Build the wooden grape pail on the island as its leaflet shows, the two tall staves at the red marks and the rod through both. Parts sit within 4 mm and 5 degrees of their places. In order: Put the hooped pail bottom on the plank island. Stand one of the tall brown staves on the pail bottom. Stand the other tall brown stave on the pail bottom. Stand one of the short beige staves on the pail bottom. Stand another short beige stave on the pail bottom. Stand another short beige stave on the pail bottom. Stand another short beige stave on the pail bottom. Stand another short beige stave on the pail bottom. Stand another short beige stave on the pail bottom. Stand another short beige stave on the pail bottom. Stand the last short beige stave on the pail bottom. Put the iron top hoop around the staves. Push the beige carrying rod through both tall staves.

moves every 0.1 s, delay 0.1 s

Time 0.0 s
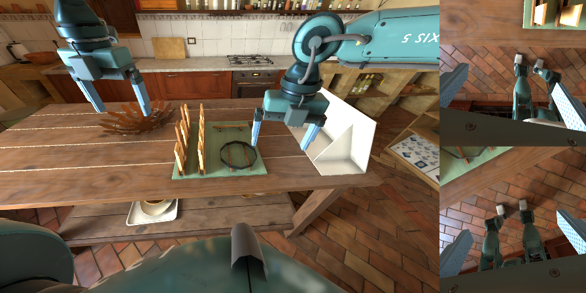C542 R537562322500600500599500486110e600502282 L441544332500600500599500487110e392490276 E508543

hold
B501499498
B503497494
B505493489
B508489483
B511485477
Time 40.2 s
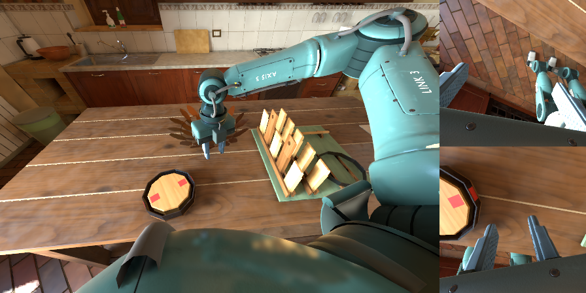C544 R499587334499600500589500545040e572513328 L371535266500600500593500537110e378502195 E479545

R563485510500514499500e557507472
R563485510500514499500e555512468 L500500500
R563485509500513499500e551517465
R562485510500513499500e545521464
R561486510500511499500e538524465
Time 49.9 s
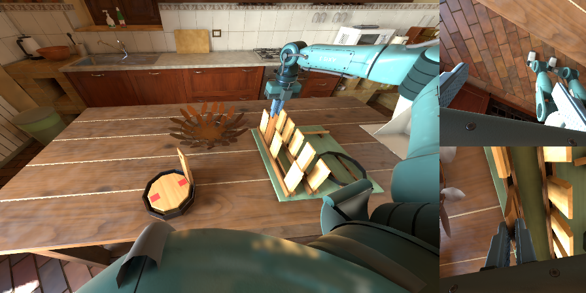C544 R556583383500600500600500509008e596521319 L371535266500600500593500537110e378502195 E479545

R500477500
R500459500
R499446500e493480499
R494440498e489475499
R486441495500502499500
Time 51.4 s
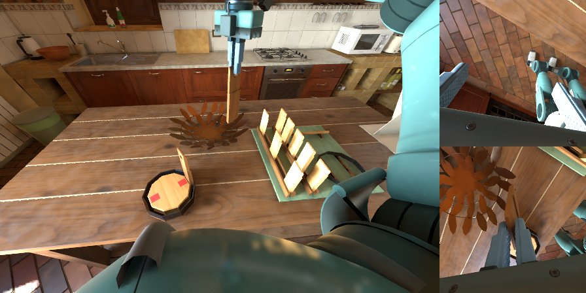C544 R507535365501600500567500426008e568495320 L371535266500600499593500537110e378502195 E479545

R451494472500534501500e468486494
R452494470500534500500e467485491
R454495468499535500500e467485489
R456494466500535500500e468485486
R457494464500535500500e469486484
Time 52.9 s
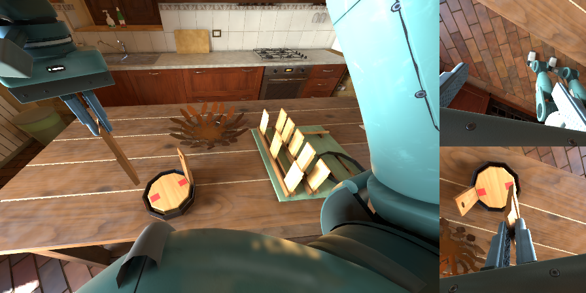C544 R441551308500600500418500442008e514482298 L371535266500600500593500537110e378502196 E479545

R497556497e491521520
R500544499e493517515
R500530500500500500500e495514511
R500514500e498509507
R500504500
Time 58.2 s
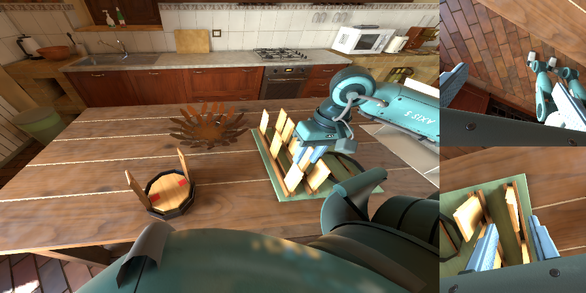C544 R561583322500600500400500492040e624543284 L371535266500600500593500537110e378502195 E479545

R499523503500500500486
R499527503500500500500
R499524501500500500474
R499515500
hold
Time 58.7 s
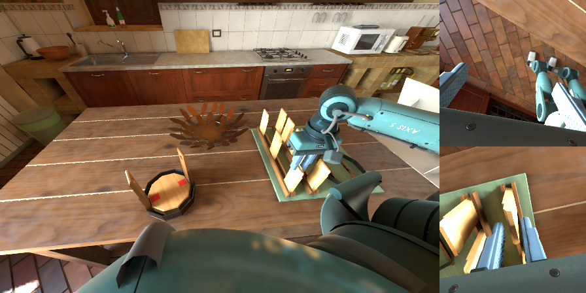C544 R561594323501600499400501492013e624543283 L371535266500600500593500537110e378502195 E479545

hold
R500498500
R500489500
R500478500
R497467501
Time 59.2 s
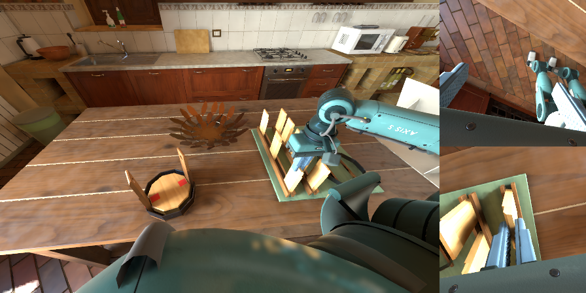C544 R561592323500600500400500492008e624543284 L371535266500600500593500537110e378502195 E479545

R491461502
R473466505500496500500
R456475508500491500500
R444484510500484500500
R439491511500478501500
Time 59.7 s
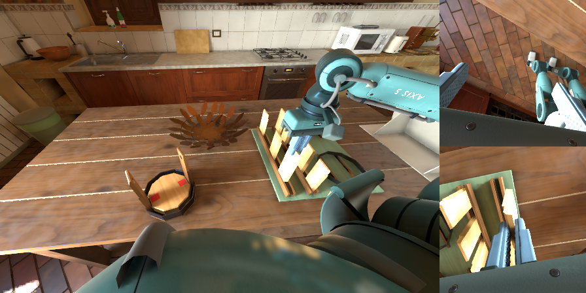C544 R547575326501600500402501483008e614526302 L371535266500600500593500537110e378502195 E479545

R438493511500475501500e450461544
R438494512500474501500e447466538
R438494512500474501500
R437494512500474501500
R437494512500474501500
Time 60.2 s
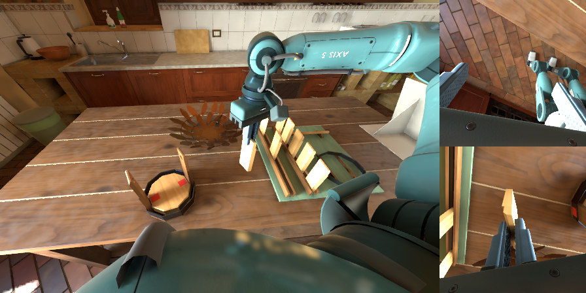C544 R517571332501600500417501444008e591511319 L371535266500600500593500537110e378502195 E479545

R438494512500474501500
R438494512500474501500e440495514
R438495512501475501500
R439500512501478501500
R442508511500483501500
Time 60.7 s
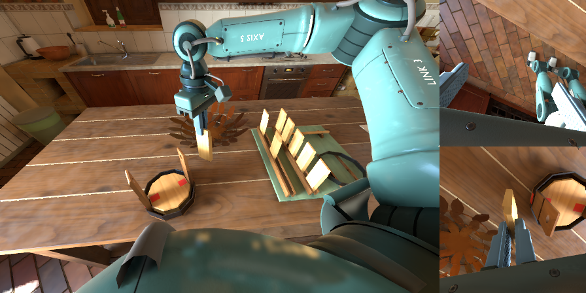C544 R483567338501600500452500412008e557507329 L371535266500600500593500537110e378502195 E479545

R456522509500490501500
R472533507501496501500
R487534505
R497527503
R501515501
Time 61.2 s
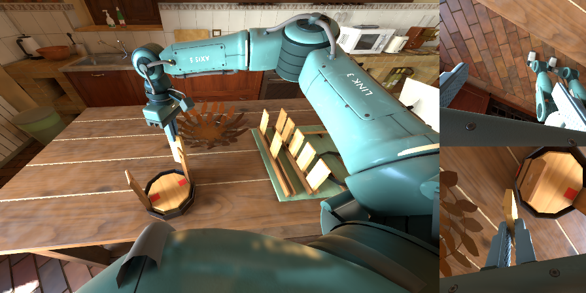C544 R463580341500600500468500405008e537517331 L371535266500600499593500537110e378502195 E479545

R501505501
hold
hold
R498503494
R497505488
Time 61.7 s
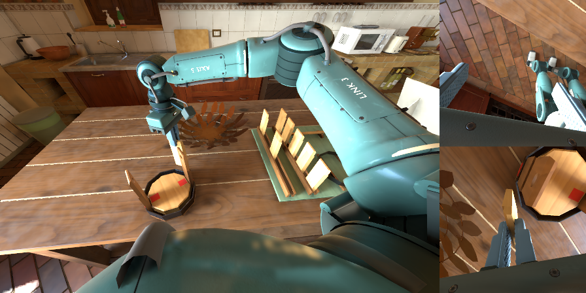C544 R463583341500600500467500405008e537517331 L371535266500600500593500537110e378502195 E479545

R496507486500500499500
R497507488
R498509492
R499510497500499500500
R500512499
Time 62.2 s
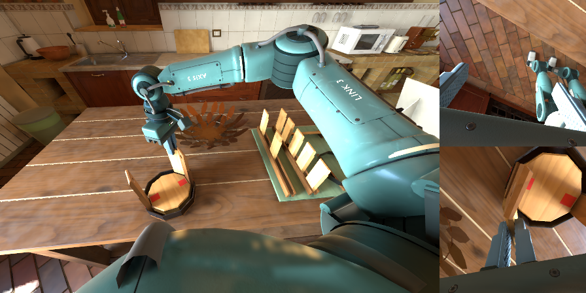C544 R461588336501600500468500405008e535519331 L371535266500600500593500537110e378502195 E479545

R500514500e499504501
R500515500e498505501
R500515500e498506501
R500513500e499506501
R500508500e499505501
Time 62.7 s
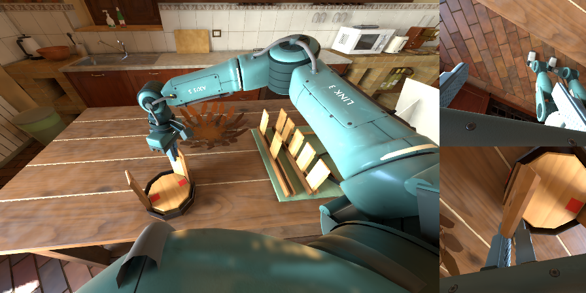C544 R461595335501600500468500405008e534522332 L371536266500600500593500537110e378502195 E479545

R500507500e498502500
Re500502500
hold
hold
R500506500499500500516
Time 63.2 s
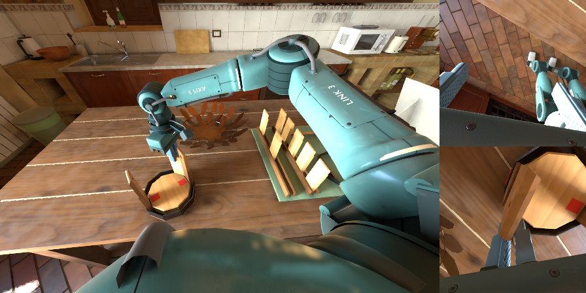C544 R461595336501600500468501405008e533522332 L371535266500600500593500537110e378502196 E479545

R500505500
R500504500500500500500
R500496500501500501509
R500486500
R500474501500500500500
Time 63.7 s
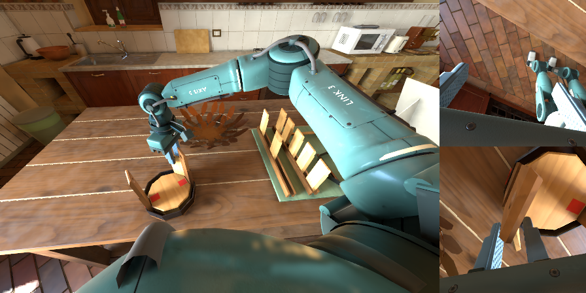C544 R461594335500600500468500405026e534521332 L371535266500600500593500537110e378502196 E479545

R501457501
R505446501499501500514
R519447505500503500500
R535457510500506500500
R550474515500514500500
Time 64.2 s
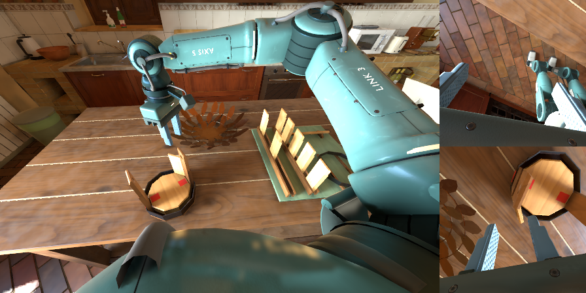C544 R467571337500600500465501406040e540512330 L371535266500600500593500537110e378502196 E479545

R559491518500521499500e555492497
R563503519499525499500e557499495
R564509518499527500500e557505492
R564513518500528500500e556509489
R563514518500528499500e552511486
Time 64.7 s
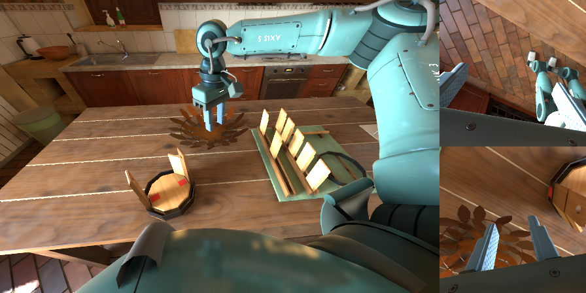C544 R503570348500600500426500433040e575510326 L371535266500600500593500537110e378502195 E479545

R562514519500527499500e548512483
R562514518500527500500
R563513519500527500500
R563513518500526499500
R561514518500521499500
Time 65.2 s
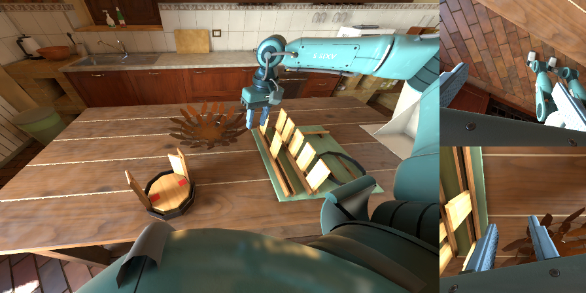C544 R537577357500600500402499478040e600519315 L371535266500600500593500537110e378502195 E479545

R556513517500514499500
R544513513500507499500
R529511508
R513506504
R503501502500500500500
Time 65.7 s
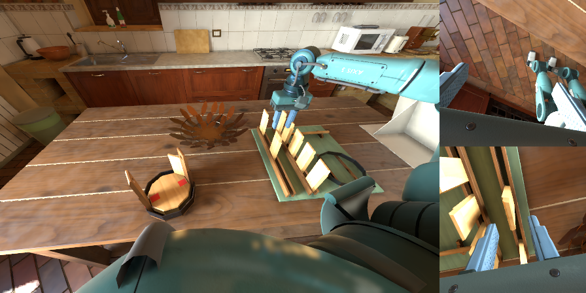C544 R557583363500600500400500491040e609526308 L371535266500600500593500537110e378502195 E479545

R500500500
hold
R500502500500500500492
R499512500501500499500e499499501
R499523499501500499488e499500501
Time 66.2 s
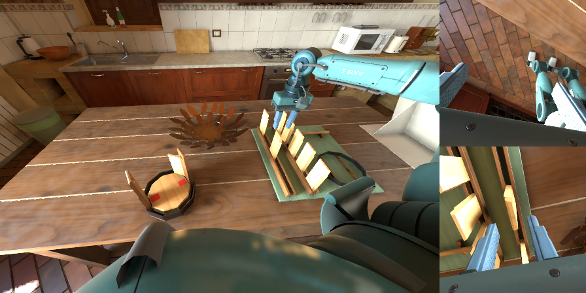C544 R557585363500600500400500491031e609526308 L371535266500600500593500537110e378502195 E479545

R499527499
R500525500500500500474
R500516500
hold
R500500500
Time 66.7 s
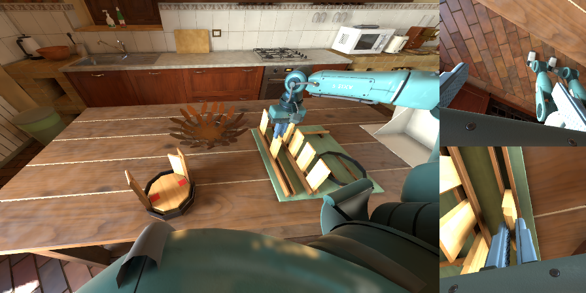C544 R557595363501600500400501491009e608527309 L371535266500600500593500537110e378502195 E479545

R500498500
R500489500
R499476500
R498460499
R493450498500499500500
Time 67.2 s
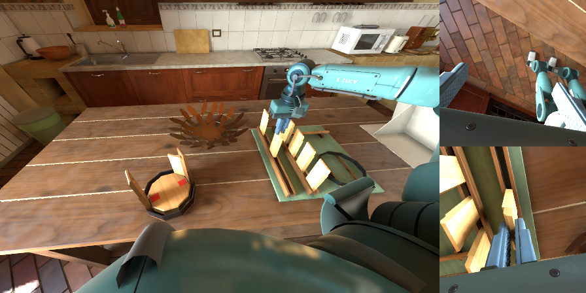C544 R557585363501600501400501491008e608526308 L371535266500600500593500537110e378502195 E479545

R477451495500495500500
R460457491500489500500e479475514
R448467489500480499500
R442475488500472500500
R440480487499468500500
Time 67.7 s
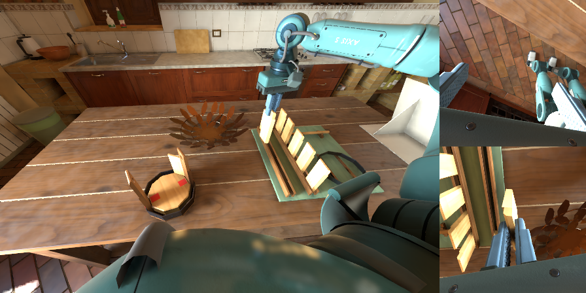C544 R535564358501600501407501463008e597514316 L371535266500600499593500537110e378502196 E479545

R439482488499467500500
R439483488500467501500e455482518
R439483487500466501500e454483514
R439482487500466501500e450486513
R439483487500467500500e447489511
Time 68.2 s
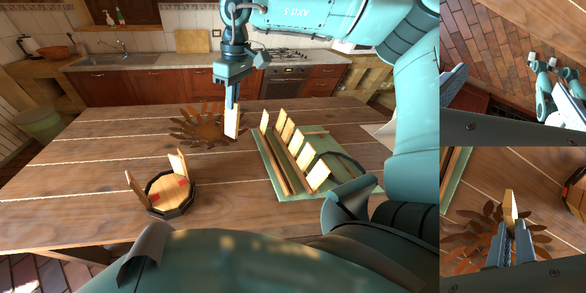C544 R505555352501600501442501419008e577506324 L371535266500600500593500537110e378502195 E479545

R439483488500467500500e445491507
R438484487500467501500e443494503
R438488487500467501500e442498500
R438493487500468500500e440501496
R440507488500471500500
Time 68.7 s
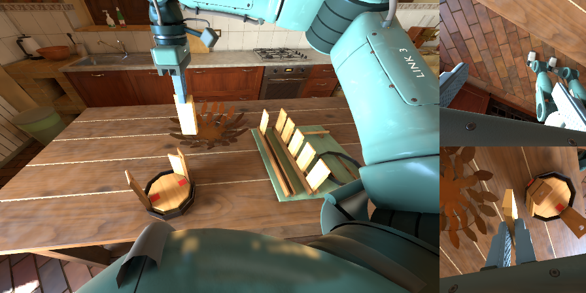C544 R468547345501600500506500400008e540503326 L371535266500600499593500537110e378502195 E479545

R445522489500476501500
R459540493500486501500
R473554496501495501500
R487561499
R495559500
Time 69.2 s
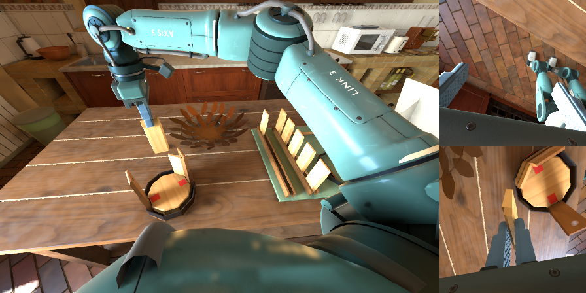C544 R448570340500600500530500405008e522515326 L371536266500600500593500537110e378502195 E479545

R500546501500500500500
R501531501
R501516500
hold
hold
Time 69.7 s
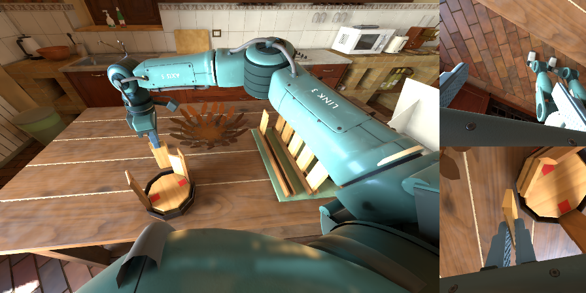C544 R448584341500600500530500405008e522522328 L371535266500600500593500537110e378502195 E479545

hold
R502501494
R504503489
R505504488
R504505491
R502507495
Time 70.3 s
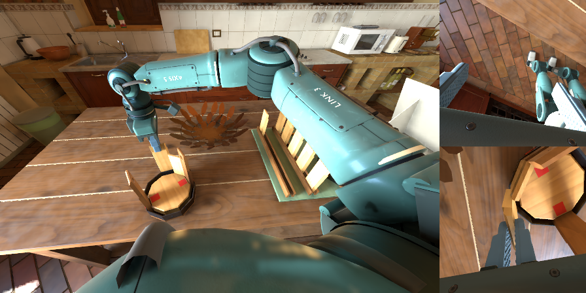C544 R450586336500600501530501405008e524522329 L371535266500600500593500537110e378502195 E479545

R500510498e499502500
R500512499e498503500
R500513499e499506501
R500515500e499507501
R500514500
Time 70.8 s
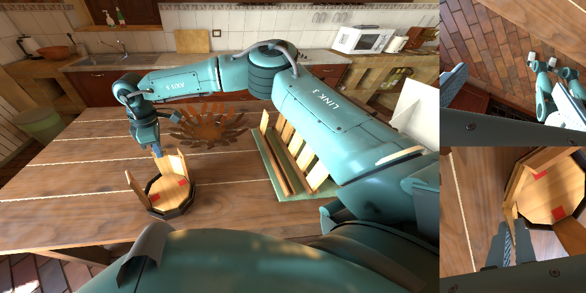C544 R450591335500600501530500405008e523523329 L371535266500600500593500537110e378502195 E479545

R500511500
R500507500
R500504500
hold
hold
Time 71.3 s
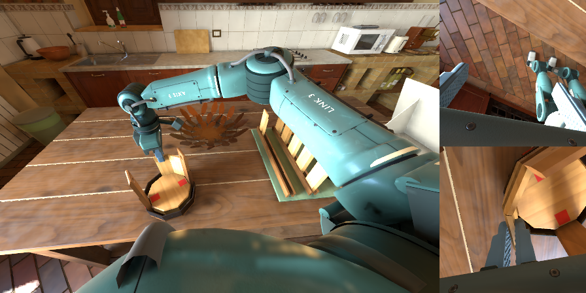C544 R450596336500600501530500405008e523526329 L371535266500600500593500537110e378502196 E479545

R500502500500500500516
R500501500
R500500500
R500495500500500500508
R500486500
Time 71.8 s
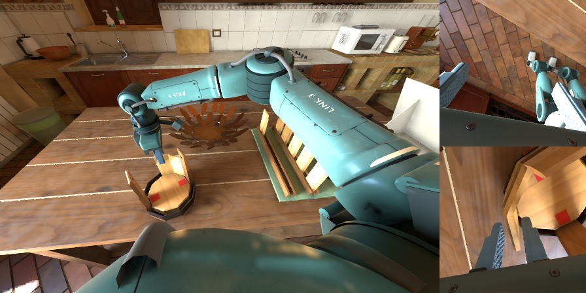C544 R450596335500600501530500405026e523526329 L371535266500600500593500537110e378502195 E479545

R500475500
R503460500
R509450500500501500514
R526455498500504500500
R545468496499509500500
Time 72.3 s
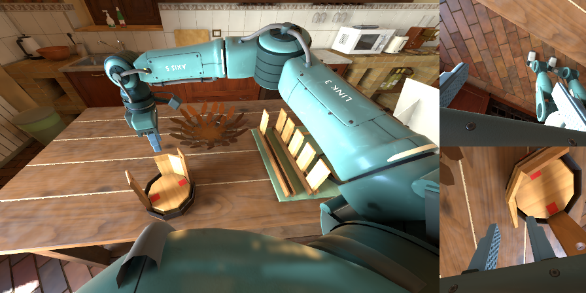C544 R453577335500600501529501404039e526518329 L371535266500600500593500537110e378502195 E479545

R558484496499517500500e557483505
R564496496500525499500e562486501
R567504495500530499500
R567507494499532499500
R567508495499532500500
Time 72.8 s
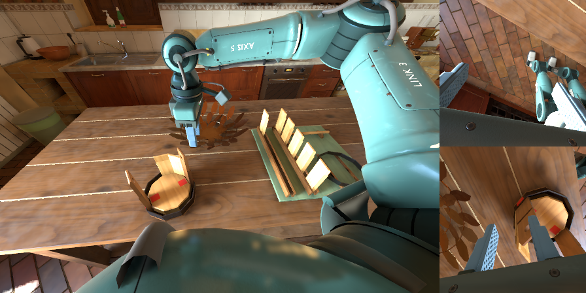C544 R489572332500600501482500402040e564509329 L371535266501600500593500537110e378502195 E479545

R567508495499532499500
R567508494499532499500e564509477
R567508494499532499500e563513471
R567508495500532499500e562520465
R567508495500533499500
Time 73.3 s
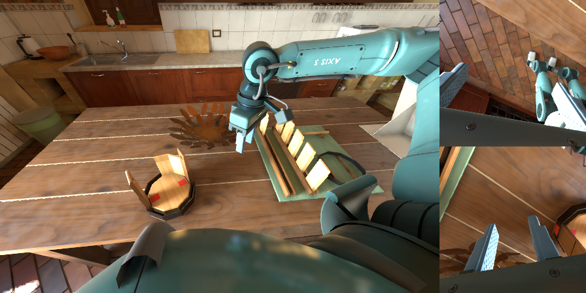C544 R525576329500600500430500429040e599516315 L371536266500600500593500537110e378502195 E479545

R566508495500533499500
R566508495499532500500
R567509495499531499500
R567509495500529499500
R565508495500522499500
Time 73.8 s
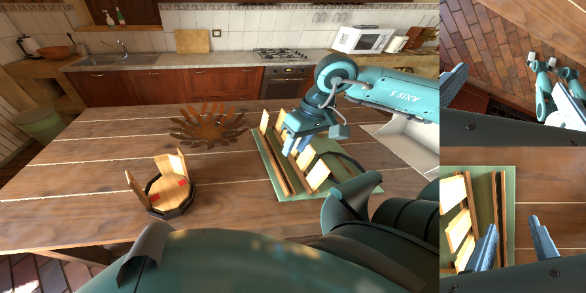C544 R560580327499600500402499479040e623540287 L371535266500600500593500537110e378502195 E479545

R561508495500514499500
R548509496499507499500
R532509498e504509474
R516506499e502499487
hold
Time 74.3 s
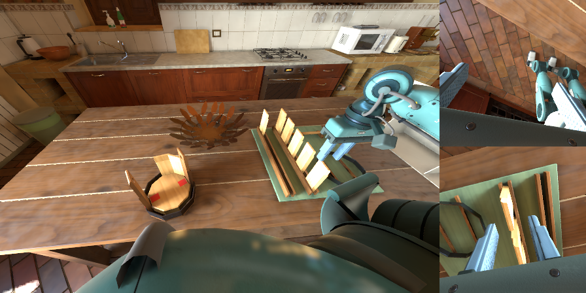C544 R582584325499600499400499492040e627551268 L371536266500600500593500537110e378502195 E479545

hold
R500500501
R500502501500500499492
R500512501501500499500e502495495
R500523501501500499486e502493493
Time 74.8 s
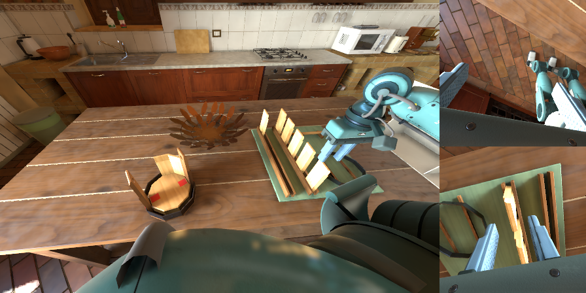C544 R582586325500600500400500491032e627549268 L371536266500600500593500537110e378502195 E479545

R501527500e501498493
R501525500500500500474
R500515500
hold
hold
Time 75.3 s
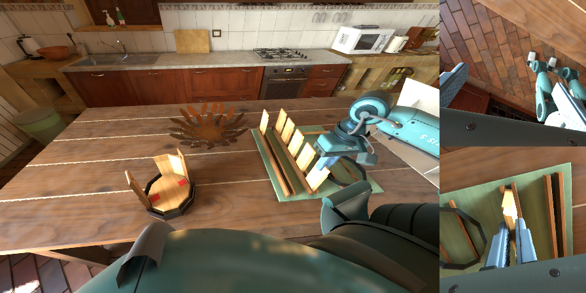C544 R582596325501600500400501492008e627549266 L371536266500600500593500537110e378502195 E479545

R500499500
R500489500
R499477500
R495464500
R488456500500499500500
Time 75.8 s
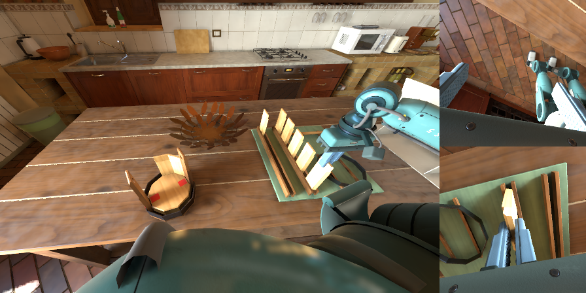C544 R581586325501600500400501492008e627548268 L371535266500600500593500537110e378502195 E479545

R471459501500496500500
R453467503500491500500
R443473503500483499500
R439478503499475500500
R438480503499469501500
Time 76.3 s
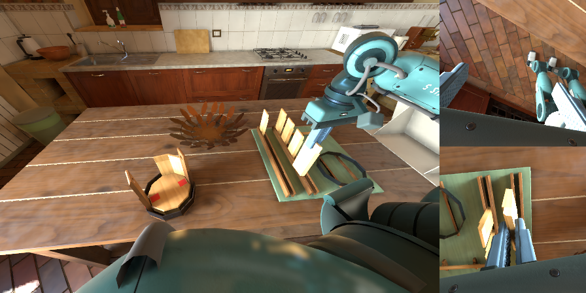C544 R560570326502600501404502473008e623538286 L371536266500600499593500537110e378502195 E479545

R438481503500466501500e463463550
R437481503500465500500
R438480503500465500500
R438481503499465501500
R438480504499465501500e445474531
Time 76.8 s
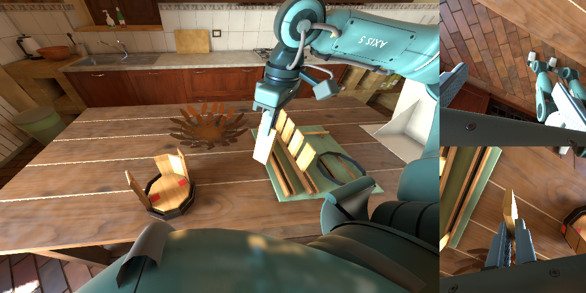C544 R527559328502600501439501421008e602519313 L371536266500600499593500537110e378502195 E479545

R437480504500465501500e442477526
R437480504500465501500e440481521
R437481503500465501500
R438481504500465501500
R438481504500465501500
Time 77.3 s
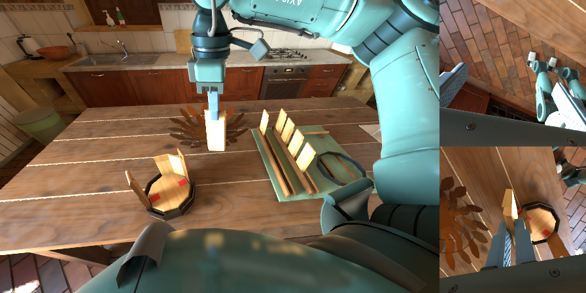C544 R493548329501600500500500400008e570508327 L371536266500600499593500537110e378502195 E479545

R438480504500465501500
R437482505500465501500e435492493
R437486505500465500500e436488484
R436495505501468501500e436493480
R438508505501471501500
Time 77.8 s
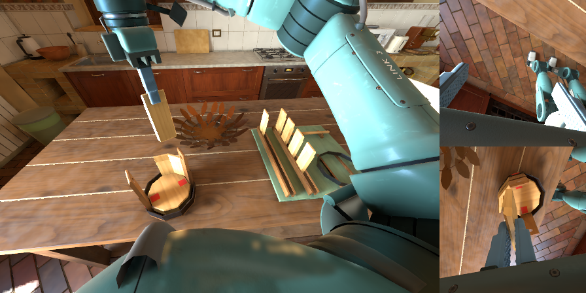C544 R459539331502600499560498420008e534503325 L371535266500600499593500537110e378502195 E479545

R448529505501479501500 L500500500
R460545505501487501500
R474556505501494501500
R485562504
R494563503
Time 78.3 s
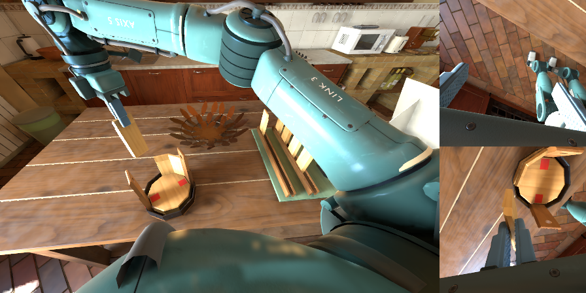C544 R437560332501600500580499440008e510512319 L371535266500600500593500537110e378502196 E479545

R499559502
R501546502
R500531501
R500515500
R500505500
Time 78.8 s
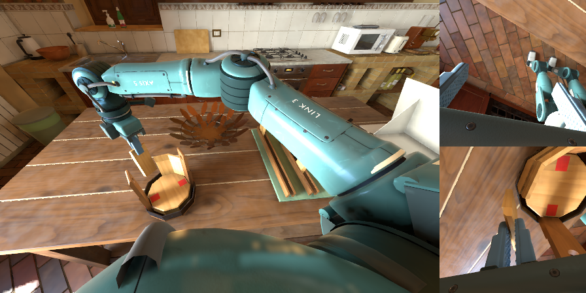C544 R436585332501600501580500440008e510526323 L371535266500600500593500537110e378502195 E479545

hold
hold
R505500495500499500500
R510501490
R511502490
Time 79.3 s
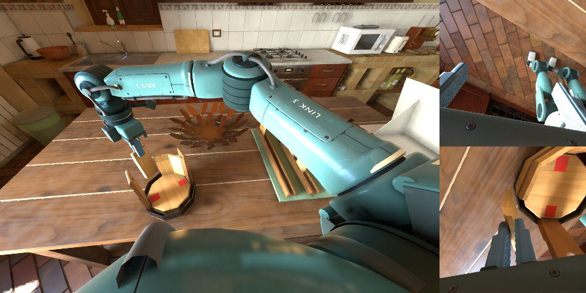C544 R438585331501600501580500440008e511526323 L371535266500600500593500537110e378502195 E479545

R508504492499500500500
R505507496
R502510498
R500512500
R500513500
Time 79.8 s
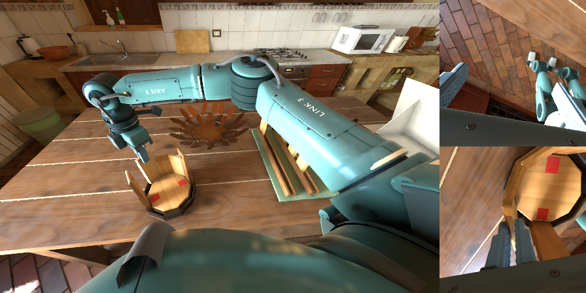C544 R440589328500600500580500440008e515528326 L371535266500600500593500537110e378502195 E479545

R500515500
R500515500
R500511500
R501507500
hold
